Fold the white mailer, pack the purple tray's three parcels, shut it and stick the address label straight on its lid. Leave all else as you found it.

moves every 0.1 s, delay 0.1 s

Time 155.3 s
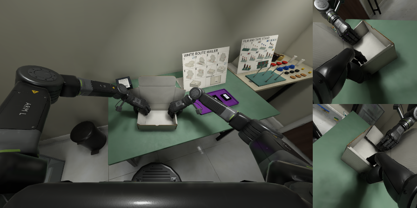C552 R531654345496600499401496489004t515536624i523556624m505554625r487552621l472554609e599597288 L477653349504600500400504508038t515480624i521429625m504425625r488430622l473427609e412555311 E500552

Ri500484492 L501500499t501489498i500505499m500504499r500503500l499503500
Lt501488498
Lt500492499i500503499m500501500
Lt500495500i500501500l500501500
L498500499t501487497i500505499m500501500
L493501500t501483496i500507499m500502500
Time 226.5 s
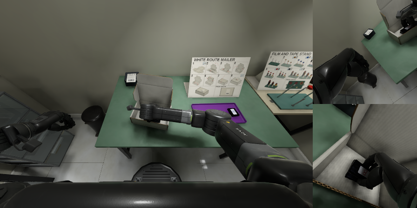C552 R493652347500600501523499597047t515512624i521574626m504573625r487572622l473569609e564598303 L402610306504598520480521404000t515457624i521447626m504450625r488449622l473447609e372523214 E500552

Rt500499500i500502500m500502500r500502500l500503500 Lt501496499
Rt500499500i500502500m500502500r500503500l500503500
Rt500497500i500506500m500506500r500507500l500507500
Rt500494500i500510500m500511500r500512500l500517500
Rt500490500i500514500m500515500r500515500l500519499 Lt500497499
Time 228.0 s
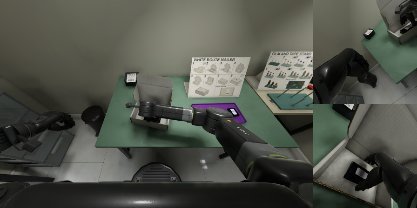C552 R492644347500600501523499597090t515494625i521599626m503599626r487600622l472599605e564597304 L402610306504598520480521404000t515456624i521447626m504450625r488449622l473447609e372523214 E500552

R502462481e502487507
R504467469
R515476460
R527484458
R539491461
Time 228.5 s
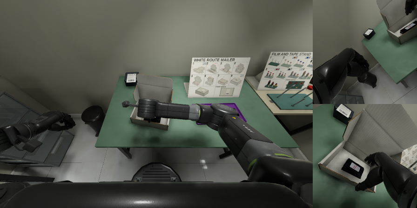C552 R496628334500600501523499597090t515494625i521599626m504599626r487600622l472599605e568593306 L402611306504598520480521404000t515456624i521447626m504450625r488449622l473447609e372524214 E500552

R547495466e541502488
R552498473499499500500e549498485
R554499481e554494481
R556500495499497500500e558487476
R557499508499497499500e562480473
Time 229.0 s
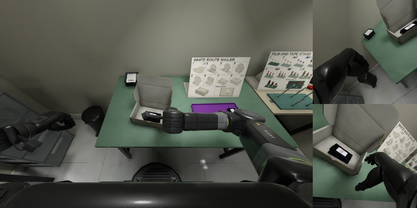C552 R519626320499600501522499598090t515494625i521599626m504599626r487600622l472599605e589593299 L402610306504598520480521404000t515456624i521447626m504450625r488449622l473447609e372524214 E500552

R557500516499496499500e561475468
R556499518499496500500e557474463
R557500518500496500500e552471459
R557500518500496500500e546470458
R557499518500496500500e539469457
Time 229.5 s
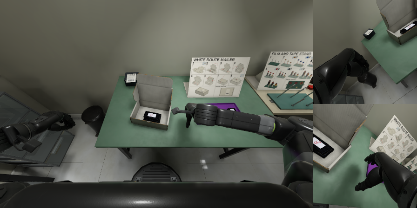C552 R547626327500600500515500599090t515494625i521599626m504599626r487600622l472599605e618581282 L402610306504598520480521404000t515456624i521447626m504450625r488449622l473447609e371524214 E500552

R557499518500496501500e531471458
R556499518500496501500e526472460
R557500518500496500500e520475464
R556499518501496500500e515477468
R556500518501496500500
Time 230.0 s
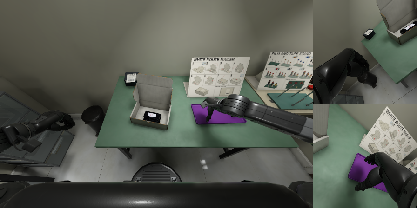C552 R573626335500600500508500600090t515494625i521599626m504599626r487600622l472599605e633567262 L401610306504598521480521404000t515456624i521447626m504450625r488449622l473447609e371524214 E500552

R555500518500496500500
R555500518500496500500
R555499519500496500500
R556499519501496500500
R556499519501496500500
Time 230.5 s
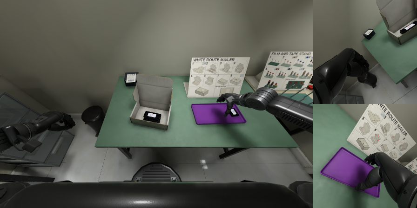C552 R603626344500600500500500600090t515494625i521599626m504599626r487600622l472599605e637560252 L401610306504598520480521404000t515456624i521447626m504450625r488449622l473447609e371524214 E500552

R556500518500496500500
R556500518500496500500
R554501518500496499500
R547511516501497499500
R536523512500497499500 Li500502500
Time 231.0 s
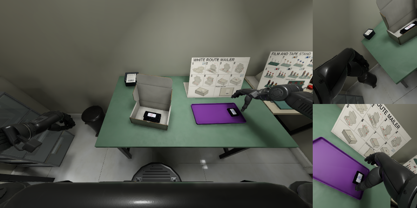C552 R631626353500600500493500600090t515494625i521599626m504599626r487600622l472599605e636560253 L401610306504598521480521404000t515456624i521447626m504450625r488449622l473447609e371524214 E500552

R521533507
R508534503 Li500502499
R501523501e497505505
R499509500
hold
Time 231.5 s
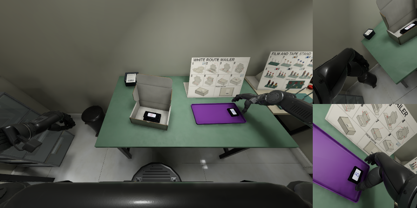C552 R639640355500600500491500600090t515494625i521599626m504599626r487600622l472599605e634566259 L401610306504598520480521404000t515456624i522447626m504450625r488449622l473447609e371524214 E500552

hold
hold
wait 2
R498499501
hold
hold
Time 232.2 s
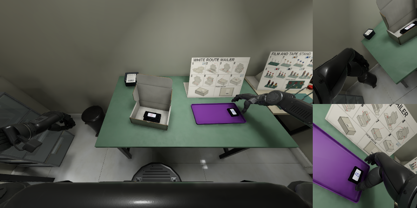C552 R638640355500600500491500600090t515494625i521599626m504599626r487600622l472599605e634566259 L401610306504598520480521404000t515456624i522446626m504450625r488449622l473447609e371524214 E500552

Li500503499
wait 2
R500512501 Li499503499
R499525500
R499532500
R500528500
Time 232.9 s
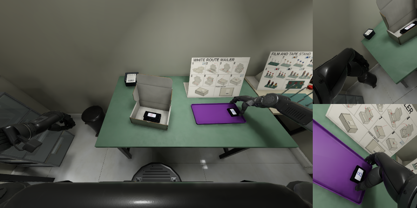C552 R638646355500600500491500600090t515494625i521599626m504599626r487600622l472599605e633568260 L401610306504598520480521404000t515456624i521447626m504450625r488449622l473447609e371524214 E500552

R500524500
R499520500
R499511501
hold
R500500501
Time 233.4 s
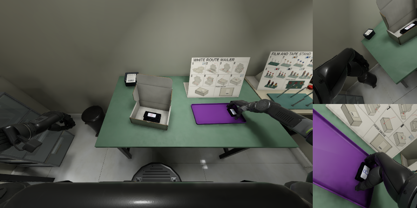C552 R638656355500600500491500600090t515494625i521599626m504599626r487600622l472599605e631574263 L401610306504598520480521404000t515456624i521447626m504450625r488449622l473447609e371524214 E500552

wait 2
Rt500504500i500496500m500496500r500496500l500496502
hold
Rt500504500m500496500l500496502
Rt500503500i500497500m500495500r500496500l500496502
Rt500504500i500497500l500496502
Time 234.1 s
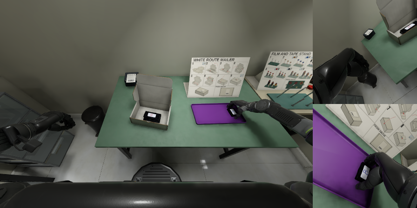C552 R638656355500600500491500600082t515498625i521595626m504595626r487596622l472595607e631574263 L401610306504598520480521404000t515456624i521447626m504450625r488449622l473447609e371524214 E500552

Ri500497500m500495500r500496500l500496502
Rt500503500i500497500m500495500r500496500l500496501
Rt500503500i500497500m500495500r500496500l500495501
Rt500503500i500497500m500495500r500496500l500495500
Rt500503500i500497500m500495500r500496500l500495500
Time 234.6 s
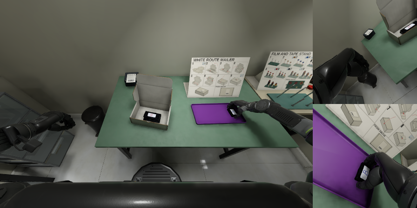C552 R638656355500600500491500600070t515503625i521590626m504587626r487589622l472587609e631574263 L401610306504598520480521404000t515456624i521447626m504450625r488449622l473447609e371524214 E500552

Rt500498500i500497500m501500500r500496500l500496500
Ri500497500r500496500l500495500
Ri500497500r500495500l500495500
Rt500499500i500497500l500495500
Rt500499500i500496500r500501500l500495500
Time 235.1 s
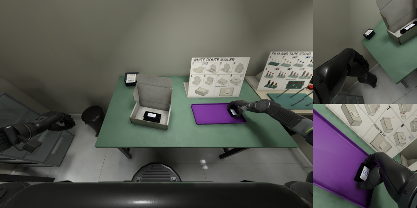C552 R638656355500600500491500600070t515501625i521586626m505587626r487584622l473579609e631574263 L401610306504598520480521404000t515456624i521447626m504450625r488449622l473447609e371524214 E500552

Rl500495500
Rt500499500i501496500l500495500
Rt500506501i500498500m499498500r500499500l500507500
Rt501521500i500492499m500494499
Rt502535497i499485498m500491498r500496499
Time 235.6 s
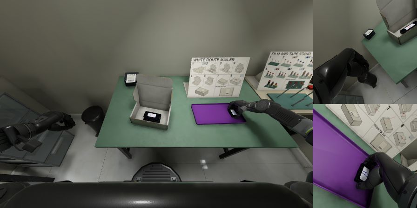C552 R638656355500600500491500600070t515500625i521582626m504586626r487585622l473575609e631574263 L401610306504598520480521404000t515456624i521447626m504450625r488449622l473447609e371524214 E500552

Rt502536495i499481497m500491498r500495499
Rt501535495i500478497m500490498l500499500
Rt501535495r501494500l500498500
hold
hold
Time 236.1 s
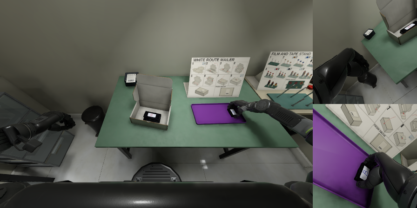C552 R638656355500600500491500600064t516505625i521583626m504584625r488584622l473581609e631574263 L401610306504598520480521404000t515456624i521447626m504450625r488449622l473447609e371524214 E500552

R500485500 Li500502500
R499469500
R498458500 Li500502499
R493458498
R477466493500502500500
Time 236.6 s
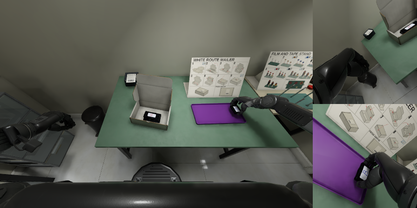C552 R637644355500600500491500600064t516505625i521583626m504584625r488584622l473580609e633569260 L401610306504598520480521404000t515456624i522447626m504450625r488449622l473447609e371524214 E500552

R460476489500503501500
R448488485500504501500
R445492484500504500500
R444495483500504500500
R444494484500504501500
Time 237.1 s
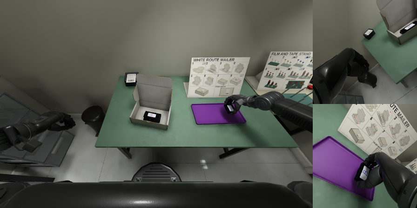C552 R616635348501600501497499600064t516505625i521583626m504584625r488584622l473580609e636562253 L401610306504598520480521404000t515456624i522446626m504450625r488449622l473447609e371524214 E500552

R445495484499504501500 Li499503499
R445495484499504500500e498504508
R445495484500505500500e496507513
R445495484500505501500t500535495e494510517
R444495484499504501500
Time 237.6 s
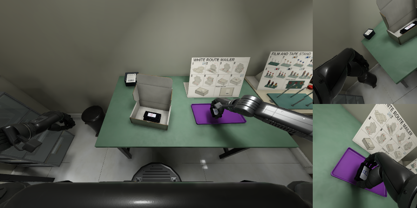C552 R591633341501600501503499600064t516505625i521583626m504584625r488584622l473580609e635563255 L401610306504598520480521404000t515456624i521446626m504450625r488449622l473447609e371524214 E500552

R445495484499504500500
R445495484499504500500
R444496483500504500500
R445495483500504500500
R446495484499504500500e469526540
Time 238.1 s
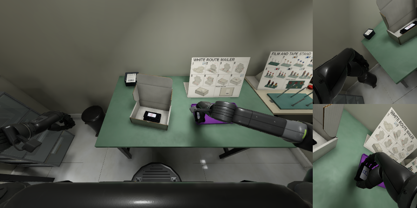C552 R560630331500600501512499599064t516505625i521583626m504584625r488584622l473580609e629573268 L401610306504598520480521404000t515456624i521446626m504450625r488449622l473447609e371523214 E500552

R445495484499504500500e462526543
R445495484500504500500
R445495483500504500500
R445495484499504500500
R446495486499503500500e439522533
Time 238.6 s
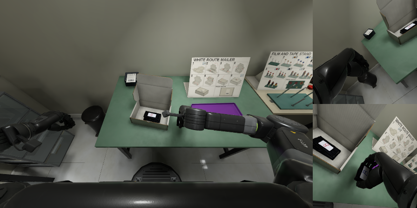C552 R533627323500600501519499598064t516505625i521583626m504584625r488584622l473580609e609587288 L402610306504598520480521404000t515456624i521446626m504450625r488449622l473447609e371524214 E500552

R446496490499503500500e437517529
R447498504500502500500e440510525
R449500518e446503521
R452501529
R455503533500500500500
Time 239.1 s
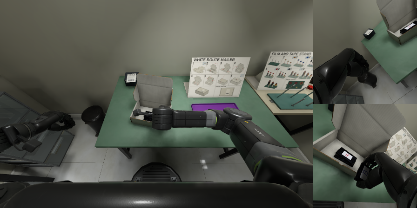C552 R506626324500600500523500597064t516505625i521583626m504584625r488584622l473580609e580595302 L402610306504598520480521404000t515456624i521446626m504450625r488449622l473447609e372524214 E500552

R465507538t499535495i499478497m501490499
R475512541
R488515540e488494505
R496514535
R501509523
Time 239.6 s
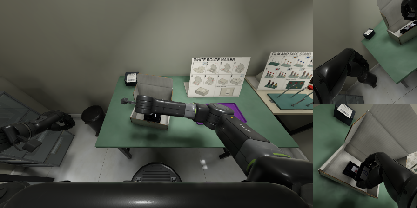C552 R492632342501600500523500597064t515505625i521583626m505584625r488584622l473580609e564593307 L402610306504598520480521404000t515456624i521446626m504450625r488449622l473447609e372524214 E500552

hold
hold
hold
hold
hold
R502500500
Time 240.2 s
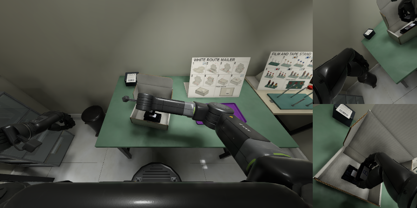C552 R492633346500600500523500597064t515505625i521583626m505584625r488584622l473580609e564592307 L402610306504598520480521404000t515456624i521446626m504450625r488449622l473447609e372524214 E500552

R503500500
hold
hold
hold
R502511502
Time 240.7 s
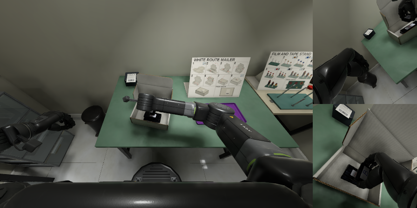C552 R492634346500600500523500597064t515505625i521583626m505584625r488584622l473580609e565592307 L402610306504598520480521404000t515456624i521446626m504450625r488449622l473447609e372524214 E500552

R502522503
R502529502
R501528501
R501523500
R501515500t501535495
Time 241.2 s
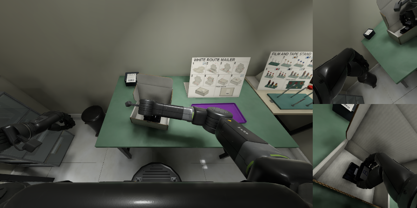C552 R493645347500600500523500597064t515505625i521583626m505584625r488584622l473580609e565596304 L402610306504598520480521404000t515456624i521446626m504450625r488449622l473447609e372524214 E500552

R501507500
hold
R501500500
hold
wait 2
Li500502500e499506496
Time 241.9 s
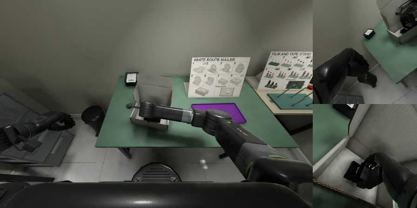C552 R493648347500600500523500597064t515505625i521583626m505584625r488584622l473580609e564598303 L402610306504598520480521404000t515456624i521446626m504450625r488449622l473447609e372524214 E500552

Le499510493
Re499497502 Li500502499e498513492
Le499513492
Le499514491
Le499516491
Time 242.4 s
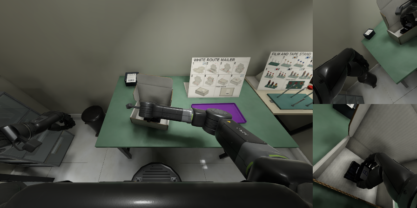C552 R493648347500600500523500597064t515505625i521583626m505584625r488584622l473580609e564597304 L402610306504598520480521404000t515456624i521446626m504450625r488449622l473447609e371528211 E500552

Le499518490
Le499519489
Le500522489
Le501525490
Le501525488
